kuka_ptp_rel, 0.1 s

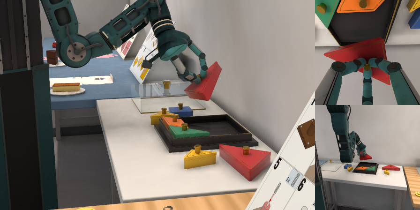R joints -63 9 115 -39 -112 -58, 344 339 168, 36 48 -80, -45 84 30, 9, tips 0 -13 152, 10 6 152, -12 7 152. Torso joints 811. Base. Camera 1312 -770 439, -70 68 -23, 70 71 -2

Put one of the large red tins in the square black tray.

PTP_REL {A1 0.45, A2 2.73, A3 -3.24, A4 -1.45, A5 0.31, A6 -6.70}
GRIP(0.0)
